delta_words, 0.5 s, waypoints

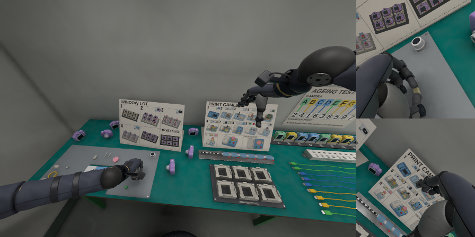R 262 271 347, 0 100 0, -11 0 99, 96, tips 15 -12 123, 21 106 124, 4 106 125, -13 107 122, -28 104 102. L -199 629 291, 12 99 0, -5 1 -100, 2, tips 18 -33 107, 18 -58 108, 6 -43 67, -10 -41 59, -21 -39 53. Base. Camera 657, 0 65 76, 100 0 0

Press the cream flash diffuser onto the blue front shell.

R right 0 L up 7 close 2t501490495i501510494m500499496r500500498l500499499 B500500500
